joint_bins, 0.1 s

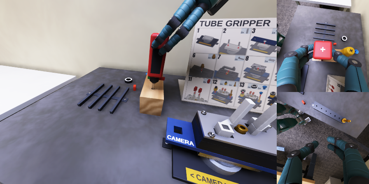R joints 77 96 -47 124 111 -99 83, 330 -329 274, -1 -1 -100, 85 -53 0, 22, tips 0 -20 145, 12 19 146, -12 20 147. L joints 104 47 -91 92 -70 115 100, 394 213 206, -36 50 -79, 81 58 0, 35, tips 0 26 145, 12 -27 146, -12 -27 146. Torso joints 485. Base. Head 46 34. Camera 170 64 239, 57 59 -57, 72 -70 0

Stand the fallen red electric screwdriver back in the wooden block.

128 128 128 128 128 128 128 45 128 128 128 128 128 128 128 128 128 128 127 128 128 128 128 128 41 128 140 135 128 118 132 128 118 133 128 128 128 128 128 128
